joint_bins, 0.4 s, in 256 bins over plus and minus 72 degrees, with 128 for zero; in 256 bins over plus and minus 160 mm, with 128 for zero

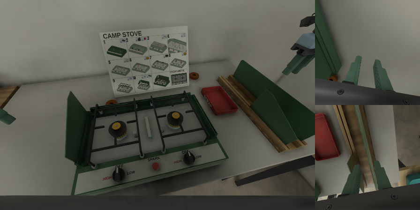R joints 128 54 -88 61 -90 105 -4, 574 -494 1067, 0 -1 -100, 20 -98 0, 28. L joints 123 83 -76 122 103 -107 29, 369 410 1057, 1 -1 -100, 21 98 0, 26. Torso joints 416. Base. Head 0 49. Camera 187 0 1319, 65 0 -76, 0 -100 0

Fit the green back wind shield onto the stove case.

124 130 128 130 128 124 128 65 128 128 128 128 128 128 128 61 128 128 128 128 128 128
